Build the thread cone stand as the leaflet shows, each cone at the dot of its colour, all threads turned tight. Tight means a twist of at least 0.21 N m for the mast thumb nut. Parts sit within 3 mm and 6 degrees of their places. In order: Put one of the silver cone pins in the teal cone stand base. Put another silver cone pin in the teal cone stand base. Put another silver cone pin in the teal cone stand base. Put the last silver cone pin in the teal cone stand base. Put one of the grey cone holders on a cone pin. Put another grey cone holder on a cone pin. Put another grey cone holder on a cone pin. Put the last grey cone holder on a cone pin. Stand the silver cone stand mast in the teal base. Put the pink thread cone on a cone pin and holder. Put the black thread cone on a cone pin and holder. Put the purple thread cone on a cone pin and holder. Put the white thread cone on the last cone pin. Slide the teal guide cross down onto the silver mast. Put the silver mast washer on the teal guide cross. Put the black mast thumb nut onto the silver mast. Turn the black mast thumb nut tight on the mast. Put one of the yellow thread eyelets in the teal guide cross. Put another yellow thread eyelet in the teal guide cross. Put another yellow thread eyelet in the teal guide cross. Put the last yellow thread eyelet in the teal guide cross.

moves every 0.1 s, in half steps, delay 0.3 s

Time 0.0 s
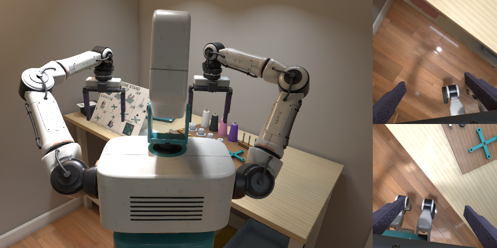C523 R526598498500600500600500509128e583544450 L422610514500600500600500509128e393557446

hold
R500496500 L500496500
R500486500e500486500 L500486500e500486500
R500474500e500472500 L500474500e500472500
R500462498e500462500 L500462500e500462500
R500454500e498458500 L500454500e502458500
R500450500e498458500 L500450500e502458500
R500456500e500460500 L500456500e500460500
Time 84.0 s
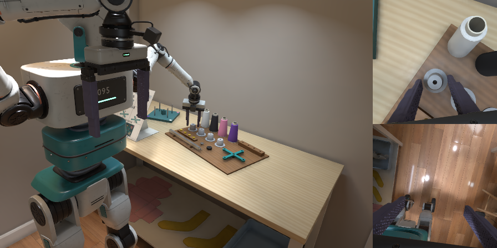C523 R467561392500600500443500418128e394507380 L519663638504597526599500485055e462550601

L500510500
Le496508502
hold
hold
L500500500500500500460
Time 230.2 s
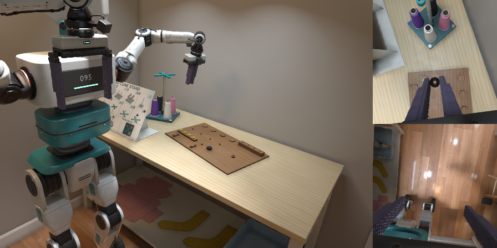C523 R436561427500600500438500422128e362506419 L508597646486598514571500570021e442536632

L423496583502434502500
L421500583502436502500
L423500583502436502500
L425500581502438502500
L433504574502444502500
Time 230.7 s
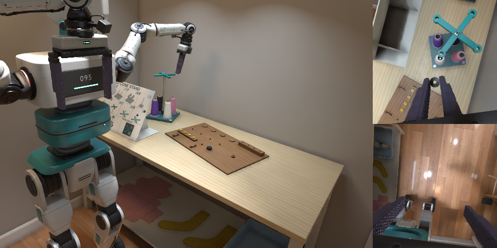C523 R436561427500600500438500422128e362506419 L488589669480598503519501598021e436532631

L454520550502462502500
L478532526502480502500
L494524510
hold
L500500500
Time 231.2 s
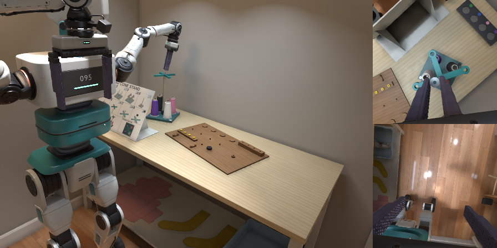C523 R436561427500600500438500422128e362506419 L469591689482598492466501594021e440538633

hold
L500500502
L500502504
L502504506
L502506506
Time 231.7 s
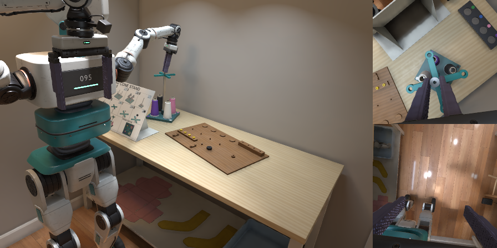C523 R436561427500600500438500422128e362506419 L469594690481598492463500593021e440539634

L500508504
L500508502
L500508500
L500508500
L500508500
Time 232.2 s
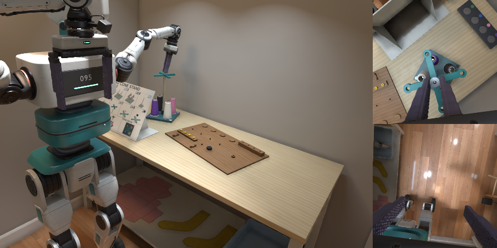C523 R436561427500600500438500422128e362506419 L469595692481598492463500593021e442541634

hold
hold
hold
L500500500500498500516
hold
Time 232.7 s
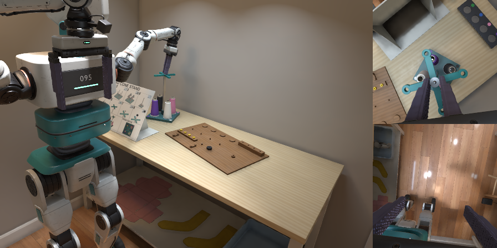C523 R436561427500600500438500422128e362506419 L469597692481598492463500593021e441541635

hold
hold
hold
hold
hold
hold
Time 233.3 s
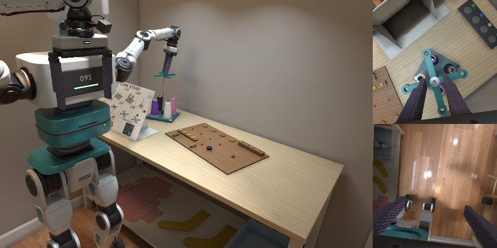C523 R436561427500600500438500422128e362506419 L469597692481598492462500593037e441541635

L500474498500500500508
L502452492500498500500
L512462468504482498500
L522482442506466498500
L525492424504458498500
L533496404506448496500e432472490
L539502390506440496500e434472484
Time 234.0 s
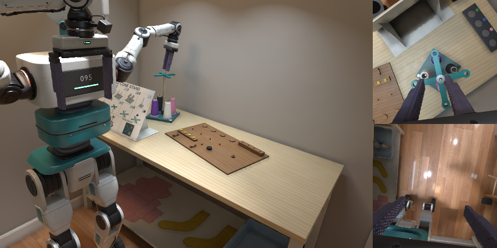C523 R436561427500600500438500422128e362506419 L471590687482598493454498589045e439537633

L541508390506436494500
L545518394506440496500
L549532398504450496500e486490492
L553544402502460496500e498518510
L557556410502468498500e514524516
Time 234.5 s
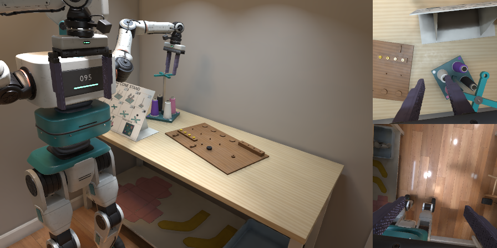C523 R436561427500600500438500422128e362506419 L481591659490599493415495553045e422528629

L559566416502474498500e534514512
L559570422502478498500e544508508
L559572424502478498500
L559572424502478498500
L559572424502476496500
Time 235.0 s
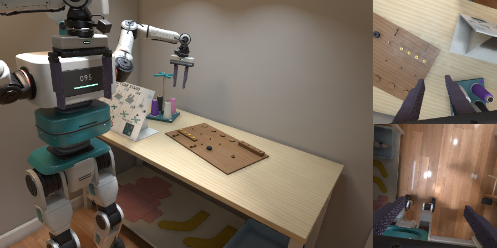C523 R436561427500600500438500422128e362506419 L496605634494600494403495522045e424529630

L559572424502476496500
L559572426502478498500
L559572426502478498500
L557572426504476496500
L557572426504476496500
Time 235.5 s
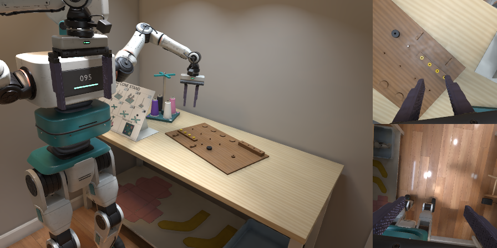C523 R436561427500600500438500422128e362506419 L512626612496600496400496500045e444531630

L559572426502478498500
L559572426502478498500
L557572428504478496500
L554566432504480496500
L548560442502482498500
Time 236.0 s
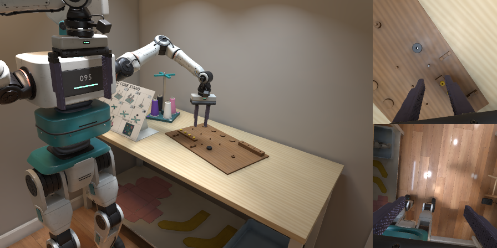C523 R436561427500600500438500422128e362506419 L529646591498600498402498478045e468545625

L532550464502488498500
L516538482502494498500
L508518492
hold
hold
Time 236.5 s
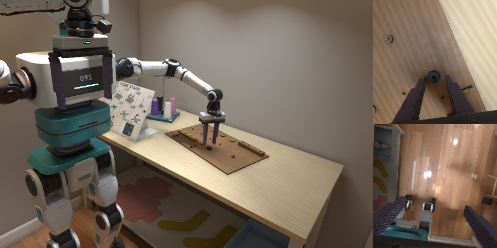C523 R436561427500600500438500422128e362506419 L540663576499600500407499463045e482572618

hold
hold
hold
L498504502
L498508502
L500510500
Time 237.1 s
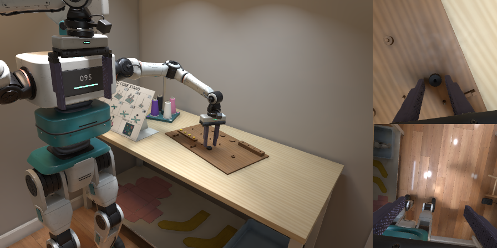C523 R436561427500600500438500422128e362506419 L541664576500600500407500463045e483575617

L500510500
L500510500
L500510500
L500512500
L500512500
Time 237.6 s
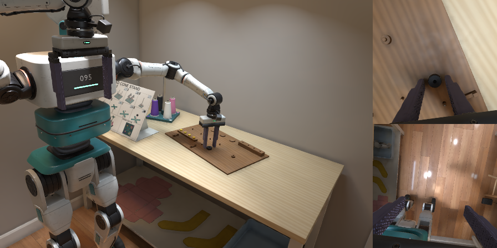C523 R436561427500600500438500422128e362506419 L541667576500600500407500463045e483575617

L500508500
hold
hold
L500500500500500500460
L500500500500500500460
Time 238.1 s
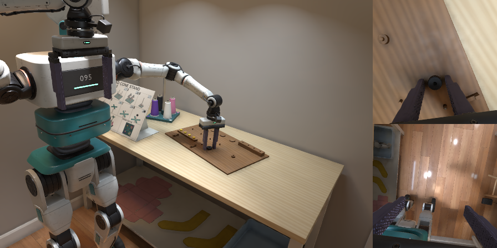C523 R436561427500600500438500422128e362506419 L541669576500600500407500463045e483577616

L500500500500500500460
L500500500500500500466
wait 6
L500472500
L498442506500498500500
L490420526500494500500
L482410548498490500500
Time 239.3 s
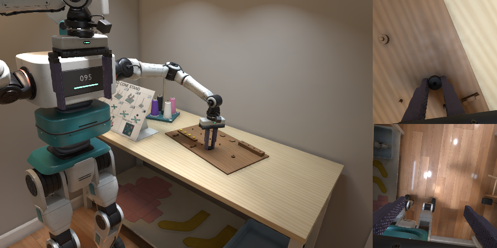C523 R436561427500600500438500422128e362506419 L541669576500600500407500463027e483577616

L476408566498484500500
L473410578500482502500e448404524
L473412582500482502500
L473412582500482502500
L473412582500482502500
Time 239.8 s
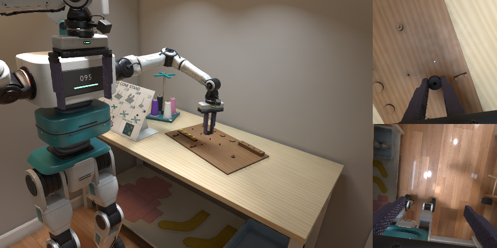C523 R436561427500600500438500422128e362506419 L537648586501600500411501455027e476556623

L473412582500482502500
L473412580500482502500
L473412580500482502500e448468506
L473412582502482500500e454476504
L473412582502482500500
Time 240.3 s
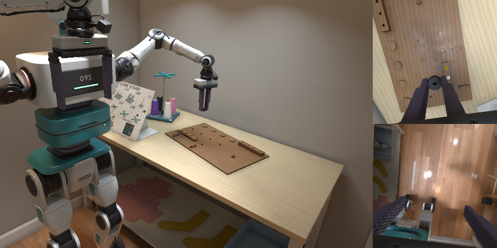C523 R436561427500600500438500422128e362506419 L530623609501600499420500440027e459536627

L473414578500482502500
L475418576500482502500
L480430566502486500500
L484446550502488500500
L490472526
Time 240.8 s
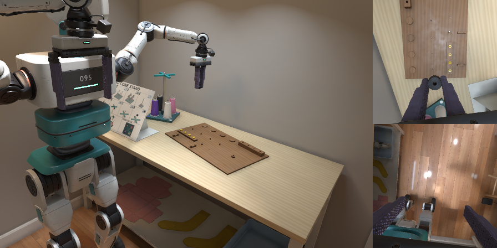C523 R436561427500600500438500422128e362507419 L522598631500600499432500427027e447528627

hold
hold
hold
B499500500
B493500500
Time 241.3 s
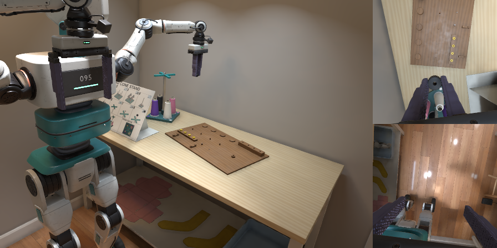C523 R436561427500600500438500422128e362507419 L518586642500600500438500421027e445525626

B481500501
B468500501
B457500501
L496498504 B448500502
B442500502
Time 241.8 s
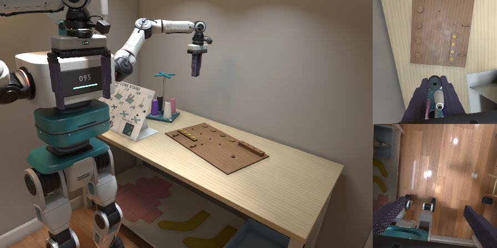C523 R434562429500600500438500422128e359507422 L516586644500600500438500421027e442525628

B440500502
B441500502
B445500502
B451500502
B460500502
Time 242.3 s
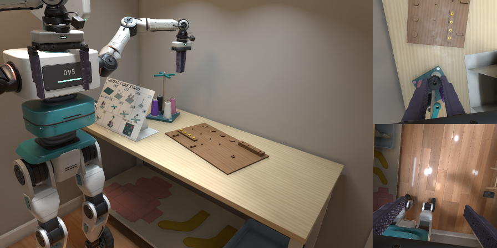C523 R411561448500600500438500421128e337507440 L492586664500600500439500421027e418525647

B472500501
B485500500
hold
hold
hold
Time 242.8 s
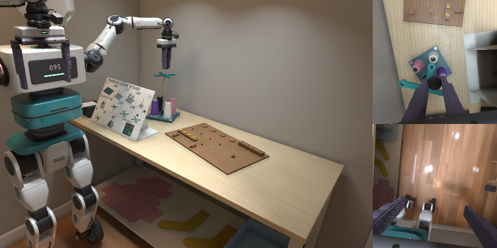C523 R391561464500600500439500421128e318506455 L470586680501600500439500421027e398525663

hold
hold
hold
hold
L498502518
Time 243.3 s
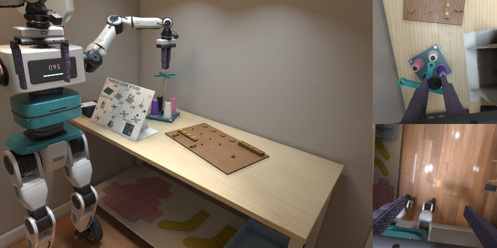C523 R391561464500600500439500421128e317507455 L470586680500600500439500421027e397525663

L494506536
L492512546500502500500
L494516548
L496522532
L498526512
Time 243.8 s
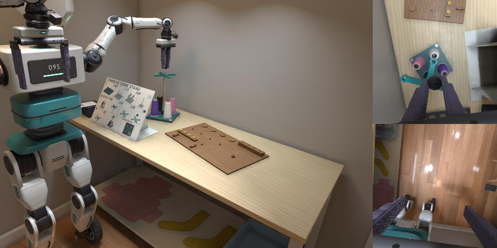C523 R391561465500600500439500421128e317507456 L470587684500600500439500421027e398526664

L500518504
hold
L500500500500500502500
hold
hold
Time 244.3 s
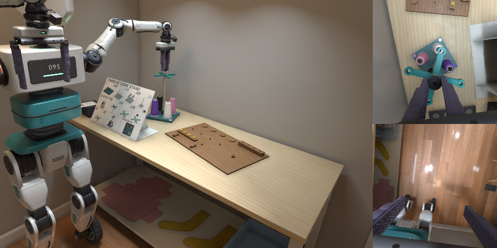C523 R391561465500600500439500421128e317507456 L469592692500600500439500421027e398529665

hold
L498504498
L498508498500500498500
L500510500
L500510500
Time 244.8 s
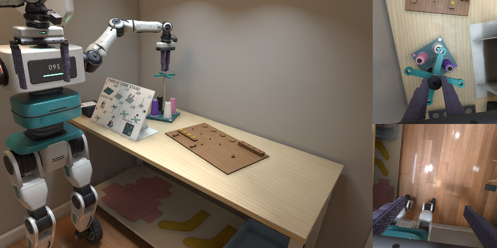C523 R391561465500600500439500421128e317507456 L469592692499600500439500421027e399529665

L500512500
L500510500
L500506500
hold
L500502500
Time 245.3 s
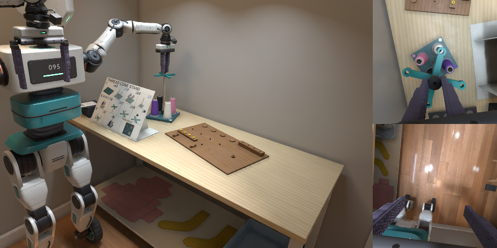C523 R391561465500600500439500421128e317507456 L468595691500600500439500421027e398530666

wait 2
L500502500500494500500
L500502500500486500500
L500502500500482500500
L502502500500486500504
L502502500500510500500
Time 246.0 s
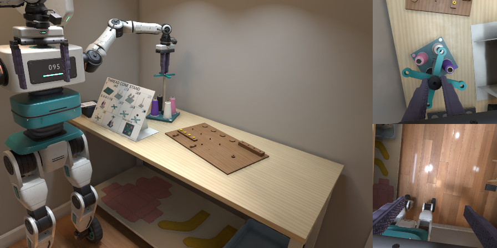C523 R391561465500600500439500421128e317507456 L468596691500600500441500419027e398530666

L500502500500538500500
L500502500500568500500
L500502500500592500500e500524514
L500502500500602500500
L500502500500606500500
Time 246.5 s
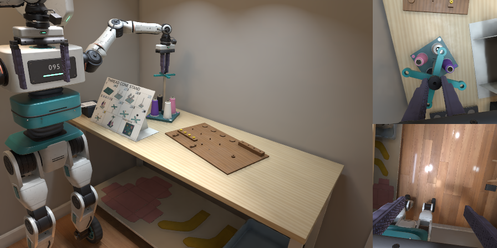C523 R391561465500600500439500421128e317507456 L468596691500600500431500428027e398530666

L500502500500606500500
L500502500500604500500
L500502500500604500500
L500502500498604500500
L500502500498604500500e504522508
